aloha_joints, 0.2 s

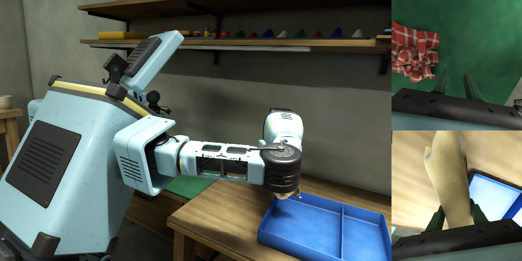R joints 138 81 -93 104 95 -101 -13, 445 -485 130, 0 0 -100, 60 -80 0, 52. L joints 123 39 -80 92 93 -96 -33, 561 196 110, 0 -9 -100, -100 -6 0, 34. Torso joints 325. Base. Camera -428 -712 513, 81 53 -27, 56 -83 5
[2.139, 0.679, -1.393, 1.603, 1.629, -1.679, -0.578, 0.31, 2.401, 1.413, -1.621, 1.813, 1.659, -1.767, -0.233, 0.48, 0.325, 0.000, 0.000, 0.000]

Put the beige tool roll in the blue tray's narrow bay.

[2.140, 0.679, -1.393, 1.604, 1.629, -1.679, -0.577, 0.31, 2.386, 1.486, -1.597, 1.744, 1.628, -1.788, -0.246, 0.39, 0.325, 0.000, 0.000, 0.000]
